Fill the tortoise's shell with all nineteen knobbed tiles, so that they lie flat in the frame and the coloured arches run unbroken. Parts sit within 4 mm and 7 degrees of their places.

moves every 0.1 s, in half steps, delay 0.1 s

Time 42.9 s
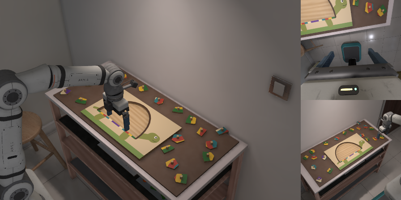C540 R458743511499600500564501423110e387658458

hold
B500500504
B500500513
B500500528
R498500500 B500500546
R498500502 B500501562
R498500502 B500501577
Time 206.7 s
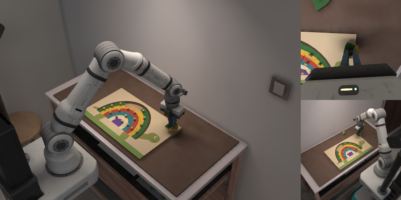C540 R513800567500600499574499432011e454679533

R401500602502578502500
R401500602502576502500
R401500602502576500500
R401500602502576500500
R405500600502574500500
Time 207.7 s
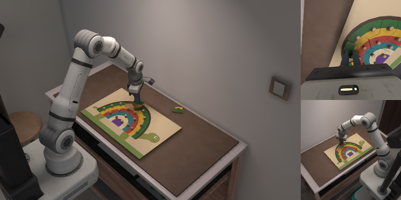C540 R471800610500600500471500404011e433677555

hold
hold
hold
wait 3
R500510500
R500520500
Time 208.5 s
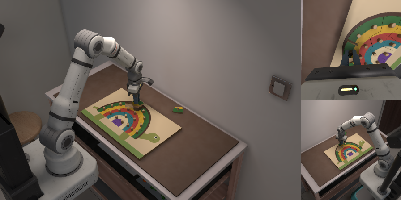C540 R471801610500600500469500405011e432678556

R500530500
R500530500
R502526500
R502520500
R502514500
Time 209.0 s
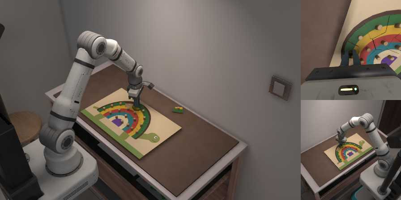C540 R471808610500600500469500405011e434681558

R500510500
R500504500
hold
hold
R500502500500502500510
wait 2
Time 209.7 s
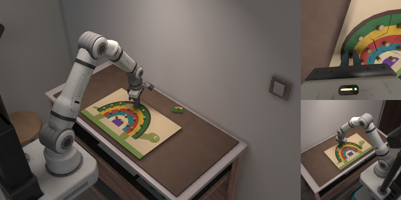C540 R471809610500600500469500405011e435682559

R500500500
R500496500
R500490500
R502476500500498500500
R508458499500496500500
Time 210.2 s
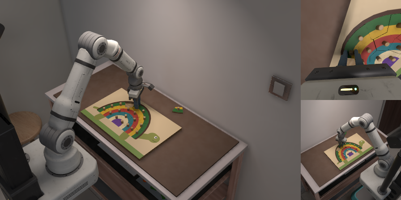C540 R471808610500600500469500405021e435682559

R526456497500488500505
R554466496500476500500
R582484492500464500500
R604494492500456500500
R615498488500450500500
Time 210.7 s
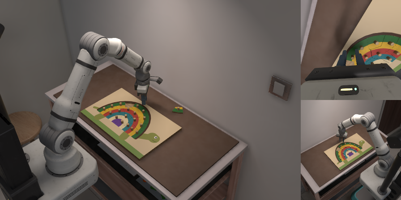C540 R483801610500600500487500401026e438681555

R619500488500448500500
R620500490500446500500
R620500490500446498500
R612502491500450498500
R596502491500458498500
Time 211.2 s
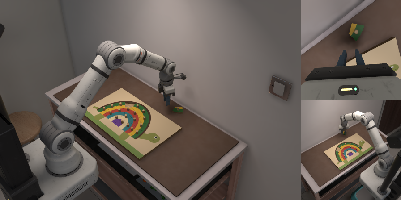C540 R510800607499600500528501404026e453691555

R568504494500470498500
R540504497500482498500
R516506500500492500500
R506504499
hold
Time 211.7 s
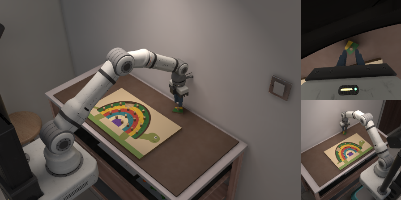C540 R526801606500600500550500413026e461700555

hold
hold
R500510500
R500522500
R500534500
R500538500
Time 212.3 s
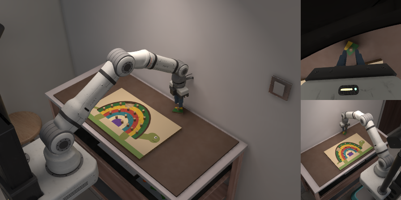C540 R526803606500600501550501413026e462701555

R500532498
R500524498500500500474
hold
hold
hold
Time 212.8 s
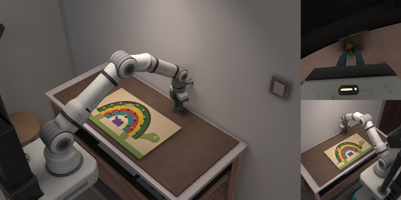C540 R526811606500600500550500413023e464705557

R500500500
hold
R500498500
R500492500
R500480500500498500500
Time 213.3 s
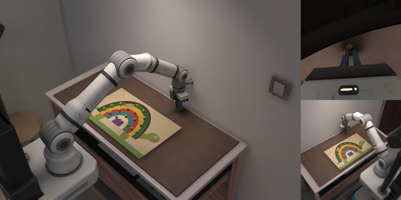C540 R526811606500600500550500413011e464704557

R498460500500496500500
R492446501500490500500
R478452503500472500500
R466468506498452500500
R453486508498434500500
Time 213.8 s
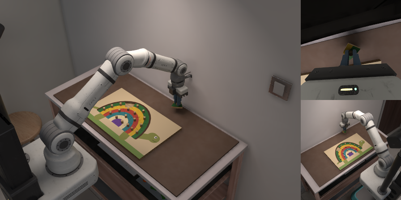C540 R525802606500600501557501418011e461699555

R443494511500422500500
R439498509500416500500
R437498509500414500500
R439500511498414500500
R437500509498414502500
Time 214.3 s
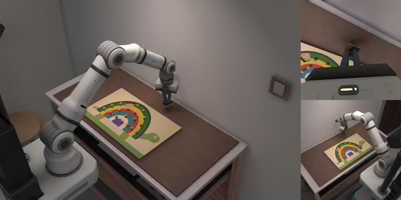C540 R509800609500600500598500478011e453692555

R437500509500414502500
R437500509500412502500
R439498509500412500500
R439498511500414500500
R439498511500414500500
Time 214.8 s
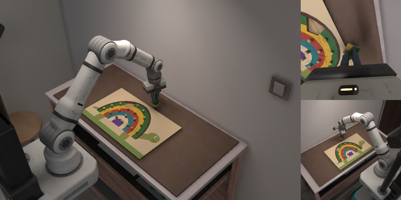C540 R495800611500600500590500544011e445686556

R437500509500414500500
R437500509500412500500
R439500509500412500500
R439498511500414502500
R439500509498414502500
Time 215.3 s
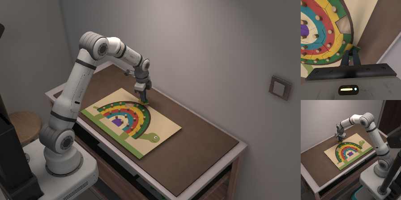C540 R478800614500600500528500596011e437681557

R439498509500414500500
R439500509500416500500
R447500508500426500500
R457502507500440500500
R472504505500460500500
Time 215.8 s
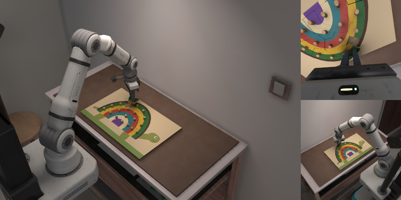C540 R465800616500600500464500593011e429678558

R484504502500478500500
R496506500
hold
hold
hold
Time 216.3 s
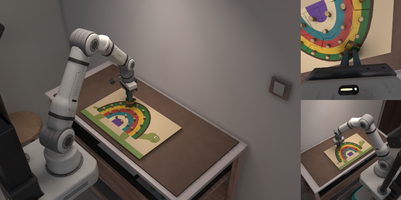C540 R461801616500600500447500585011e428678559

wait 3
R496508500
R494518499
R494528499
R496530498
R498526500
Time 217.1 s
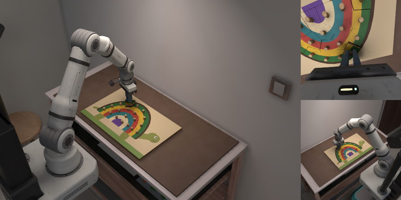C540 R460805616500600500447500585011e428679560

R498520500
R500512502
R500510500
hold
hold
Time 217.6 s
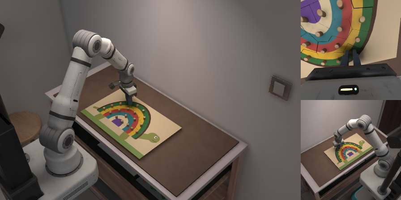C540 R460809616500600500447500585011e429681562

hold
R500500500500500500510
hold
hold
hold
R500496500
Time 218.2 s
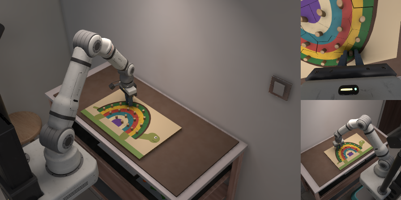C540 R460809616500600500447500585021e429682562

R500492500
R500480498
R502460496
R505438491500500500540
R510420485500500500540
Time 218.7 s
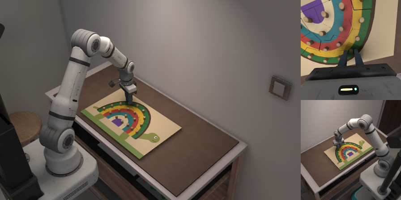C540 R460804616500600500447500585021e428680560

R515412476500500500540
R519408470500500500540
R518416468500500500540
R517428472498500500540
R514448480498500500540
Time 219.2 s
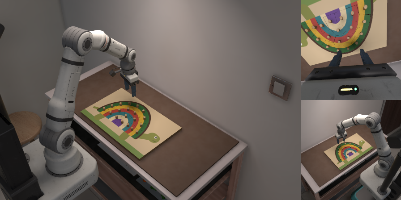C540 R464783609500600500447500585062e424670548

R509468489500500500540
R503486494500500500534
hold
hold
hold
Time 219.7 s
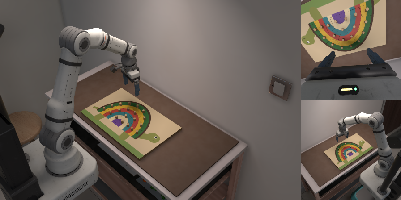C540 R465777607500600500447500585107e422667543

hold
hold
hold
hold
hold
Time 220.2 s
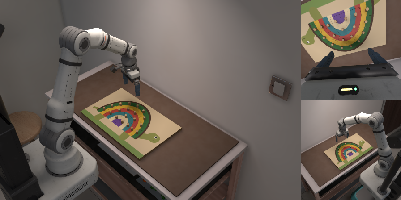C540 R465777607500600500447500585110e422667543

hold
hold
hold
hold
hold
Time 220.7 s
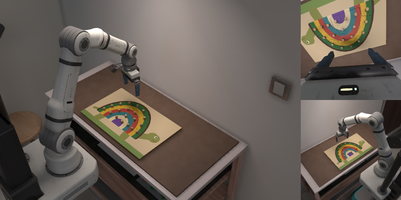C540 R465777607500600500447500585110e422667543

done
